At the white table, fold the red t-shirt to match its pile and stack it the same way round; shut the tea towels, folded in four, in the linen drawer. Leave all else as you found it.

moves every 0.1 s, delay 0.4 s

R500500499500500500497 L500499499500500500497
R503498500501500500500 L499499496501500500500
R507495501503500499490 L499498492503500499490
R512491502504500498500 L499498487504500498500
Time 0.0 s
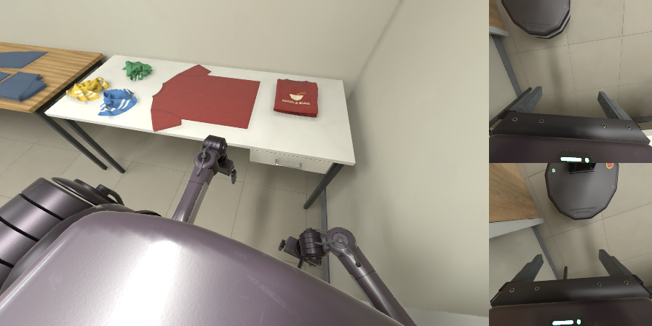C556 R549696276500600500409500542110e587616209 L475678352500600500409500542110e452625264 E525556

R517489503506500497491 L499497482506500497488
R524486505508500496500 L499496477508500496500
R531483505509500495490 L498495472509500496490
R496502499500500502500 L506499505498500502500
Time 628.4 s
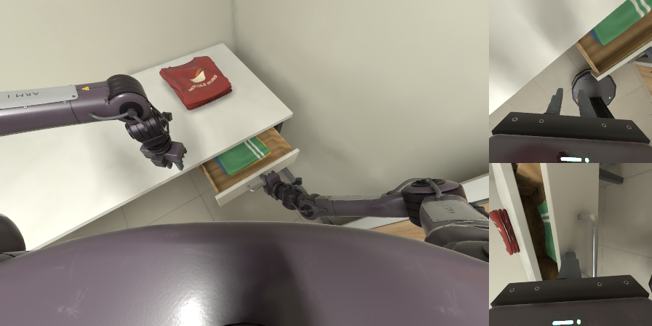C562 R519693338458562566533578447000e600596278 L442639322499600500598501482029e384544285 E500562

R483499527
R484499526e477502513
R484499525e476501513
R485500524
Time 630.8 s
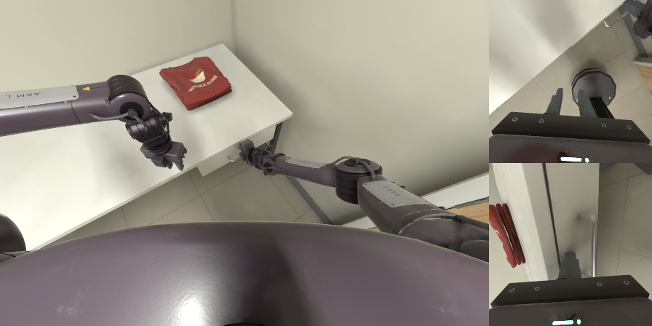C562 R495693377458562566533578448000e567600293 L442639322499600500598501482029e384544286 E500562

R518486475499500500500
R521483474497500499509
R522480477496500497500e533482499
R521480478495500496516e531480500
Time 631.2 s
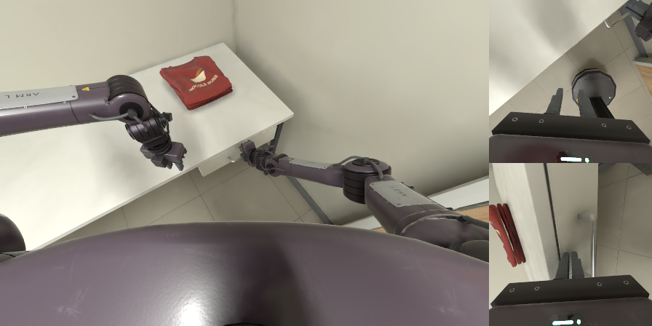C562 R497691373458562566533578447010e572599291 L442640321500600500598500482029e385544284 E500562

R521479479494499496500
R521479480493499497506
R522477482494500496500
R523476483494500496505
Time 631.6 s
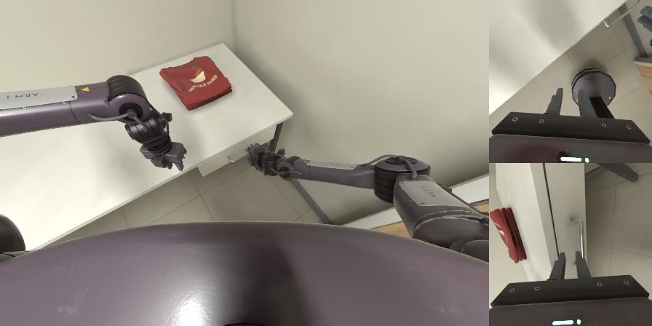C562 R505684363460567563535575444025e587594290 L442639321499600500598501482029e384544285 E500562

R524475486493500496500
R524474489492500495504
R524474490492500495500
R525475491492500495505
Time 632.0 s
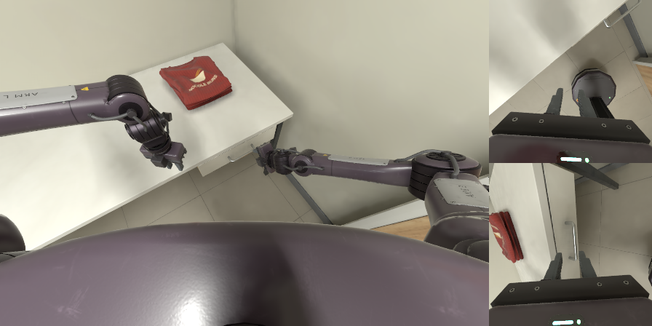C562 R515674354464574556540567437037e600585287 L442639321499600500598501482029e384544284 E500562

R525475491492500495500
R524474491492500496503
R521477492493500496500
R517482493494500496500e505486501
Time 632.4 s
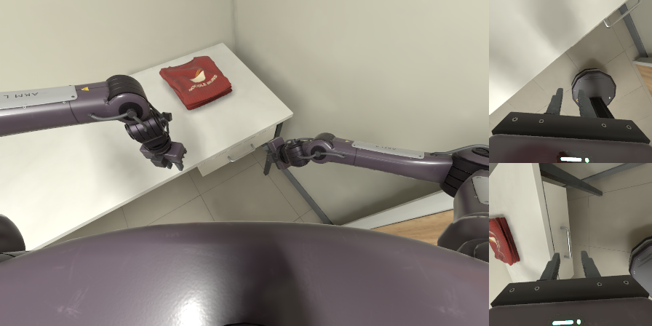C562 R525663350470582548544557430046e609577284 L442639321499600500598501482029e384544284 E500562

R512487495496500497500e503488502
R509491496497500498500
R505495497
hold
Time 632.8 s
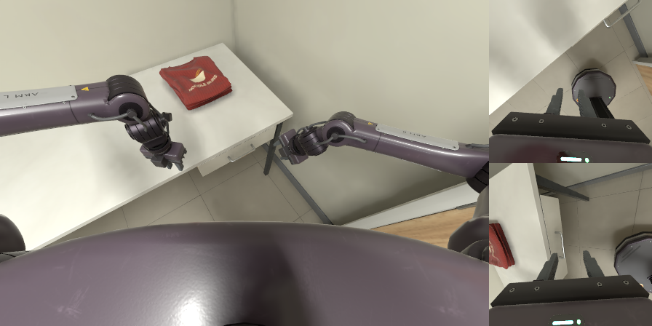C562 R535653346475589539547546425049e614569282 L442639321499600500598501482029e384544284 E500562

R500499499
hold
hold
hold
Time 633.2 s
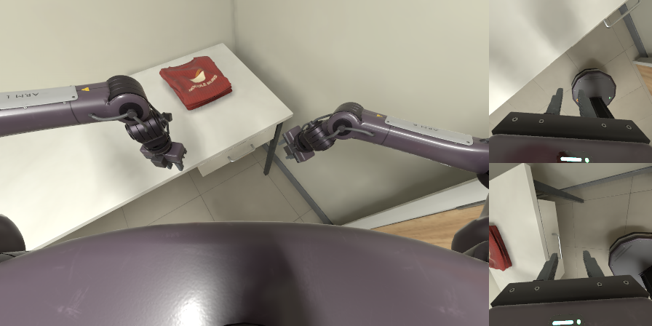C562 R538650345477591535548542423049e616565282 L442640321499600500598501482029e384544284 E500562

hold
hold
hold
hold
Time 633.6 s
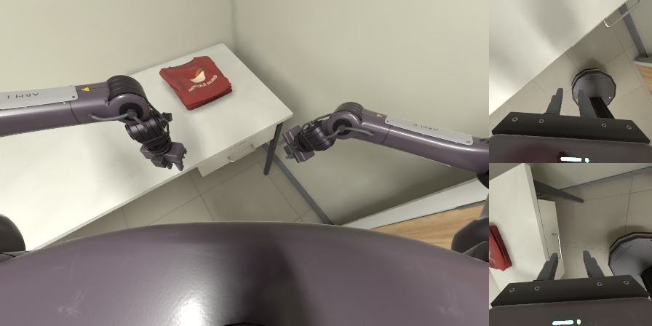C562 R538650345477591535548542423049e616565282 L442640321499600500598501482029e384544284 E500562

hold
hold
hold
hold
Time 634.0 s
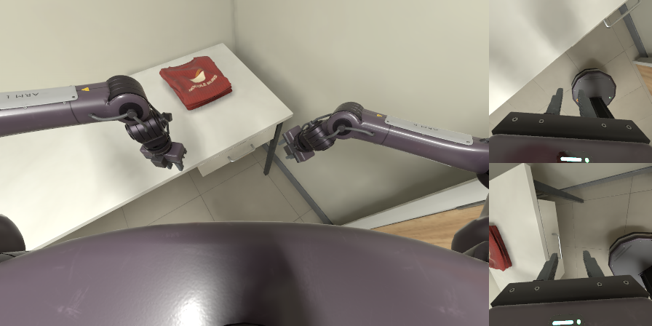C562 R538650345477591535548542423049e616565282 L442640321499600500598501482029e384544284 E500562

done
